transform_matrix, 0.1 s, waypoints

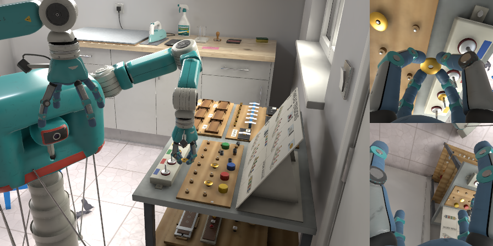R 438 -87 1156, 0 0 -100, 0 100 0, 126, tips 0 -73 123, 72 0 123, 0 72 123, -72 0 123. L 449 277 879, -1 0 -100, -10 -100 0, 23, tips 0 18 123, 19 0 122, 0 -19 123, -18 0 122. Base. Camera 1072 -431 1450, -60 68 -42, 75 67 2
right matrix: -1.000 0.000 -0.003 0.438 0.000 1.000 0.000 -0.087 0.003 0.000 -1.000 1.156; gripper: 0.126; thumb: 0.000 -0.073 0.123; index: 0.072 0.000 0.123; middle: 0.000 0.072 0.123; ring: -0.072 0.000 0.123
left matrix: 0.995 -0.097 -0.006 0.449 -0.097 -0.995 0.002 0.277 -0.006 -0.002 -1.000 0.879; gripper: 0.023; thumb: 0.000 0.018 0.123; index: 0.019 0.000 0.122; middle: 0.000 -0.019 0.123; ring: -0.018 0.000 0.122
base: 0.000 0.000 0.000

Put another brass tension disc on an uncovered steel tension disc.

right matrix: -1.000 0.000 -0.001 0.437 0.000 1.000 0.000 -0.088 0.001 0.000 -1.000 1.157
left matrix: 0.993 -0.115 -0.009 0.432 -0.115 -0.993 0.000 0.260 -0.009 0.001 -1.000 0.879; gripper: 0.008; thumb: 0.000 0.016 0.122; index: 0.017 0.000 0.122; middle: 0.000 -0.014 0.121; ring: -0.016 0.000 0.122
base: -0.001 0.000 0.001
